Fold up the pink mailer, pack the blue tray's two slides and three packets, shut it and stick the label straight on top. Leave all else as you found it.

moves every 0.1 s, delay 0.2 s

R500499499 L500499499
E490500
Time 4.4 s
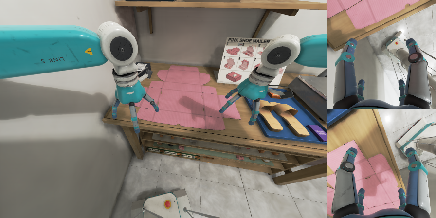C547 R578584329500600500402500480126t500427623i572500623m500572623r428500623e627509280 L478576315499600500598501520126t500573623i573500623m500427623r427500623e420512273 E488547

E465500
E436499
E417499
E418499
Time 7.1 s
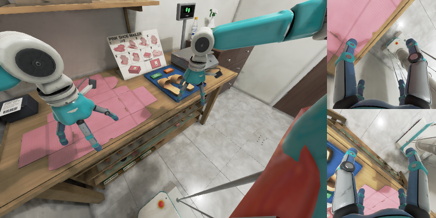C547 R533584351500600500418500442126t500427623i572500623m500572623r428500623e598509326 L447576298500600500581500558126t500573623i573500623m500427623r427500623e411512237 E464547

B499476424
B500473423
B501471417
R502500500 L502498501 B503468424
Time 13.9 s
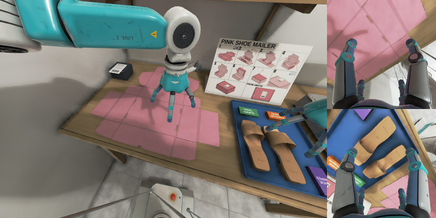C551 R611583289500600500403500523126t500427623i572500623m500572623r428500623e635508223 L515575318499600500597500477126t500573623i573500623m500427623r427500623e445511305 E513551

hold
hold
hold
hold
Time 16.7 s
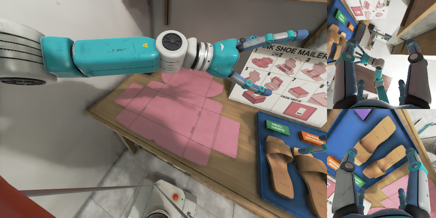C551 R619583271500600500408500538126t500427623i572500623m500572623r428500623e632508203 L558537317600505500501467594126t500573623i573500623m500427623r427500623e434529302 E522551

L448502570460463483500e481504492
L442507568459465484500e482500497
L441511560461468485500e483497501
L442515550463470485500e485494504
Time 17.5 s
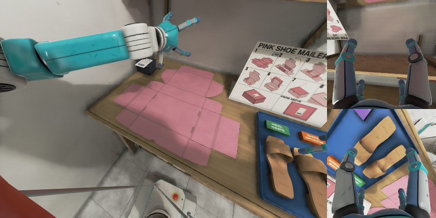C551 R619583271500600500408500538126t500427623i572500623m500572623r428500623e632508203 L514542371555521581435571526126t500573623i573500623m500427623r427500623e418529299 E522551

L456520504471477491500e488492503
L460518498473479493500e489493503
L464516493475481495500e489493503
L470513489478483496500e490493503
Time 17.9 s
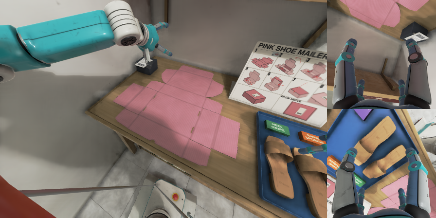C551 R619583271500600500408500538126t500427623i572500623m500572623r428500623e632508203 L492552377530552580448579468126t500573623i573500623m500427623r427500623e412526301 E522551

L474509487480485496500e491493503
L478507486481487497500e492494502
L480505486483489498500e493495502
L484503486486491499500e494495502
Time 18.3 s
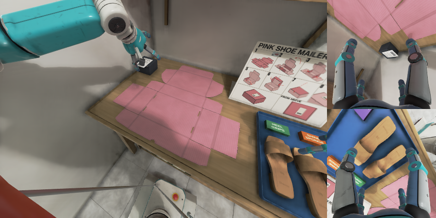C551 R619583271500600500408500538126t500427623i572500623m500572623r428500623e632508203 L478559372516575564467565431126t500573623i573500623m500427623r427500623e408523302 E522551

L486501488489492499500e495496501
L490500490491494499500e497497501
L493500492493496500500e498498501
L495499494495497500500
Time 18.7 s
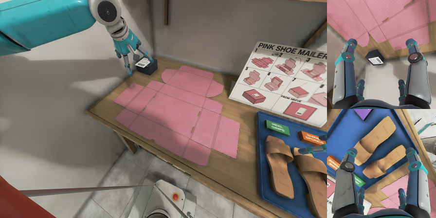C551 R619583271500600500408500538126t500427623i572500623m500572623r428500623e632508203 L471561366509587548480549415126t500573623i573500623m500427623r427500623e405521302 E522551

hold
hold
hold
hold
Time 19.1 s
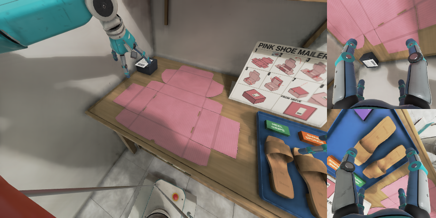C551 R619583271500600500408500538126t500427623i572500623m500572623r428500623e632508203 L469561364508591541484542411126t500573623i573500623m500427623r427500623e404520302 E522551

hold
L500498499
L500497499
hold
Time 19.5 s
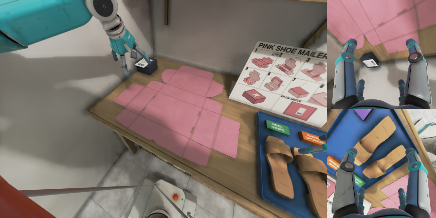C551 R619583271500600500408500538126t500427623i572500623m500572623r428500623e632508203 L469561364508591541484542411126t500573623i573500623m500427623r427500623e404520302 E522551

hold
hold
R492492519506510503500t500508500i492500500m500492500r508500500 L499499512503500500500t500492500i491500500m500509500r509500500
R484486540512520506500t500512500i488500500m500488500r512500500 L499498525506500499500t500488500i488500500m500512500r512500500
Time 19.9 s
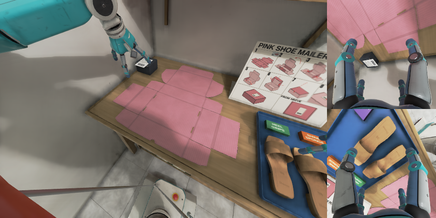C551 R619583271500600500408500538126t500427623i572500623m500572623r428500623e632508203 L469561364508591541484542411126t500573623i573500623m500427623r427500623e404520302 E522551

R480483549514524508500t500511500i489500500m500489500r511500500 L499498530507500499500t500489500i489500500m500511500r511500500
R480483548514524508500t500508501i488500502m500488502r512500502 L499498530506500499500t500492501i488500502m500512502r512500502
R480483547514525508500t500497500i499500500m500499500r501500500 L499497529507500499500t500503500i499500500m500501500r501500500
R480483547515525508500t500498499i500500499m500500499r500500499 L500497529507500498500t500502499i500500499m500500499r500500499
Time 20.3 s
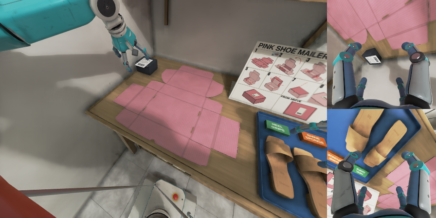C551 R613579285495599514419487558110t500438623i562500624m500562624r438500624e629511207 L468561372508588547485548414110t500562623i562500624m500438624r438500624e406519304 E522551

R480483547515524507500t500500499 L499498529507500499500t500500499
R480484547514524507500t500508501i489500501m500489501r511500501 L499498529507500499500t500492501i488500501m500512501r512500501
R480484547514524508500t500524500i467500498m500467498r533500498 L499497529507501499500t500477500i468500498m500532498r532500498
R479483547514524508500t500500499i502500500m500502500r498500500 L499497529507500499500t500500499i502500500m500498500r498500500
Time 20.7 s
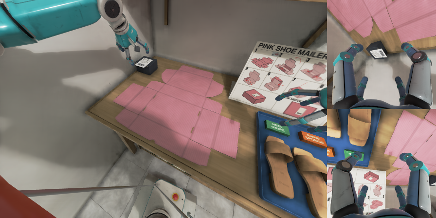C551 R605572306493592538448464578107t500438623i559500623m500559624r441500623e623518215 L468560386510583556485557419107t500562623i559500623m500441623r441500623e410518307 E522551

R479483547515525507500t500493499 L499497529507500499500t500506499
R480484547515525507500i519500499m500519499r481500499 L499498529506500498500t500512499i519500499m500481499r481500499
R480483547514524507500 L499498529506500498500
R480484544513522507500 L500498526506500499500
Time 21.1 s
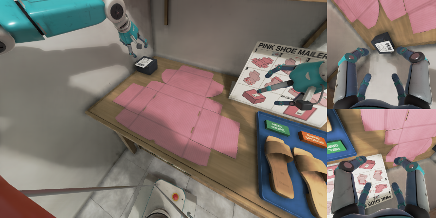C551 R596565328500582557483443581091t500445624i550500625m500550625r450500625e611525226 L468560399511576564486565425092t500555623i551500625m500449625r449500625e414516310 E522551

R487489527509514504500 L499498516504500500500
L499498505502500500500
R501498498501501500500
hold
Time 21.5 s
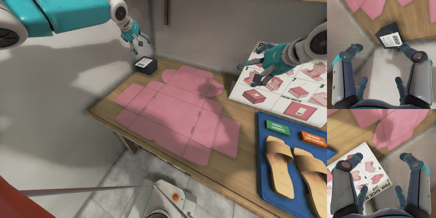C551 R589559345512571569512430570105t500440623i559500623m500559623r441500623e597528237 L467560410512571569487570430105t500559623i559500623m500441623r441500623e420514313 E522551

hold
R499499500
R500500499 L500500499
R500504499e496508500 L500504499e501507499
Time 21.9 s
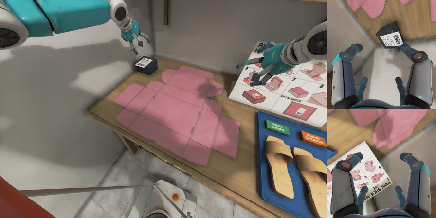C551 R589559345512571570513429570105t500440623i559500623m500559623r441500623e597528238 L467559410512571570487571430106t500559623i559500623m500441623r441500623e420514313 E522551

R500511499e494516500 L500510499e502516498
R499517499e494522500 L499517499e503524497
R500521500e494524499 L500521499e504527496
R500525499e494525499 L500525499e505528496
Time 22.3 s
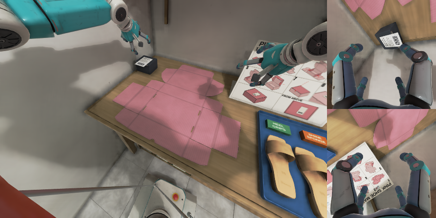C551 R589560345512571570513429570105t500440623i559500623m500559623r441500623e595529237 L467560410512571569487570430106t500559623i559500623m500441623r441500623e421515313 E522551

R500524499e495524499 L500523499e504526497
R500520499e496523500 L499520499e503524498
R499517499e498521500 L500517499e502523498
R499518499e498522500 L500518499e502523499
